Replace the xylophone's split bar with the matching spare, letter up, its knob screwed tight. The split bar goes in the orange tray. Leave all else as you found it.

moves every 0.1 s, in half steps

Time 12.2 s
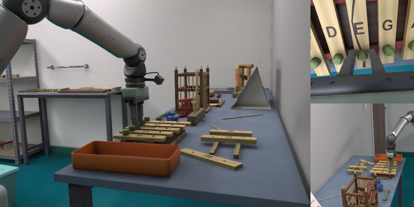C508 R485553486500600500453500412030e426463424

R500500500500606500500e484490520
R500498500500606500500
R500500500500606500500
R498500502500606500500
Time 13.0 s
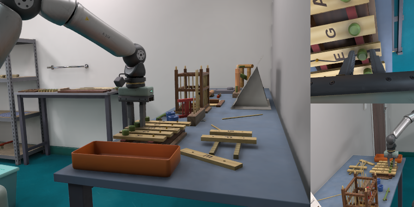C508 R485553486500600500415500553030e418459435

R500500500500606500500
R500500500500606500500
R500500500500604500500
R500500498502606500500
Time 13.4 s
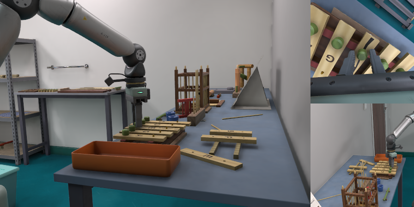C508 R485553486500600500480500598030e416458439

R500500500502606500500
R500500500500606502500
R500500500500606502500
R500500500500606500500e494500512
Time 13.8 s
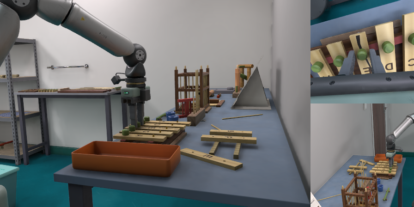C508 R485553485500600500558500581030e413458443

R500500500500606500500
R500500500500604500500
R500500502500604500500
R500500500500606500500
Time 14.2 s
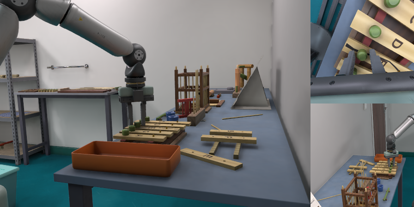C508 R485553486500600501599500514030e411457446

R500500500500606500500
R500500500500606500500
R500502500500602500500e496502512
R500500500500584500500
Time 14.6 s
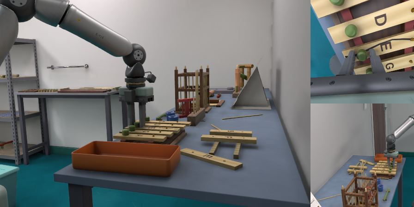C508 R485553486500600500578500438030e409458450

R500498498500560500500
R500500500500532500500
hold
hold
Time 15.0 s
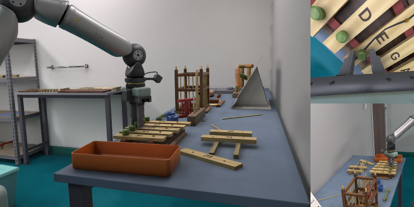C508 R485553485500600500557500418030e409458451

hold
R500500500500484500470
R500500500500464500500
R500500500500434500500
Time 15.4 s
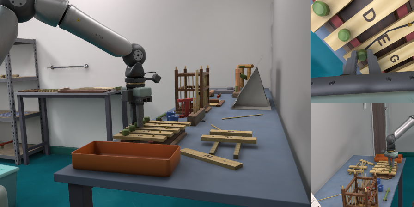C508 R485553486500600500568500427020e409458451

R500500500500406500500
R500500500500396500500
R500500500500394500500
R500500500500396500500
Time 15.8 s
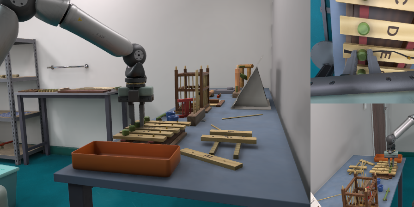C508 R485553486500600500600500494020e411458448

R500500500500396500500e513500478
R500500500500394500500
R500500500500394500500
R500500500500394500500
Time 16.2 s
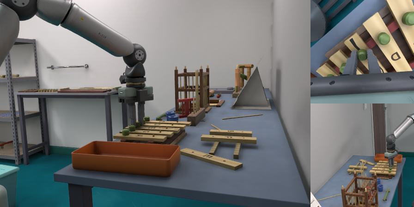C508 R485553485500600500573500568020e413458443

R500500500500394500500
R500500500500396500500
R500500500500396500500e513502478
R500500500500394500500
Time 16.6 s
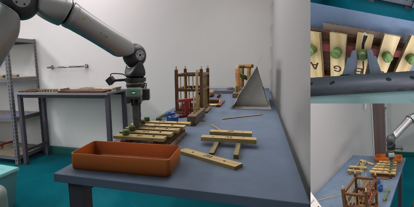C508 R485553485500600500501500600020e415458440

R500500500500394500500
R500500500500394500500
R500500500500394500500
R500500500500394500500
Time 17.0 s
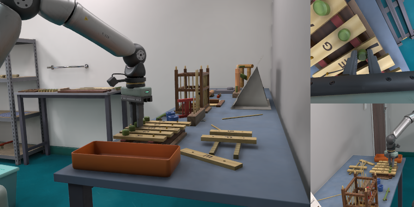C508 R485553485500600500427500569020e418459436

R500500500502394500500e515506474
R500500502502396500500
R500500502500396500500
R500500502500394500500
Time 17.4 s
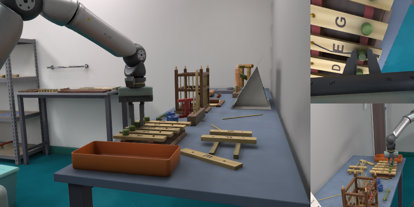C508 R485553486500600500400500494020e421460431

R500500500500394500500e519510472
R500500500500394500500
R500500500500394500500
R500500500500396500500
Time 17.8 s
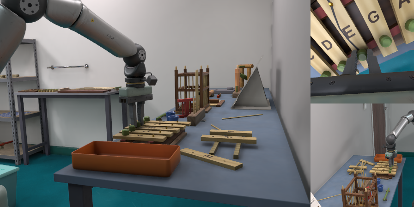C508 R485553486500600500436500423020e425462425

R500500500500396500500
R500500500500394500500
R500500500500394500500e525522469
R500500500500394500500
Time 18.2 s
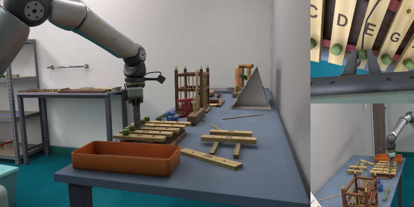C508 R485553486500600500512500401020e429466420

R500500500500398500500
R500500500500416500500
R500500500500440500500
R500500500500468500500
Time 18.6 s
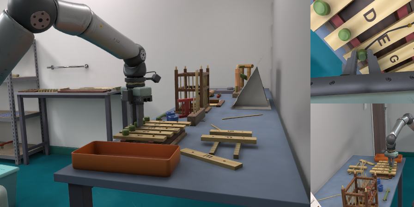C508 R485552486500600500569500428020e433470415

hold
hold
R500500500500516500510
R500500500500536500500
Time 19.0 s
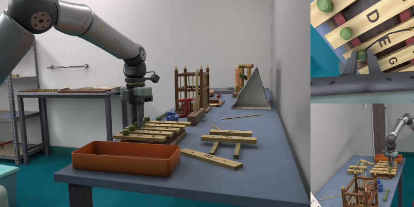C508 R485552486500600500569500427020e433470415

R500500500500566500500
R500498500500592500500
R500500500500604500500e481482524
R500500500500606500500
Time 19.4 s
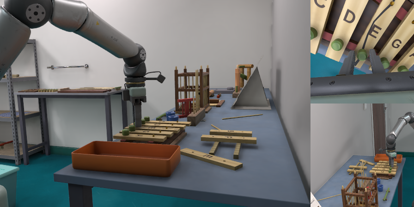C508 R485552486500600500512500401030e429466420

R500500500500606500500
R498500502500604500500
R500500500500604500500
R500498500500606500500
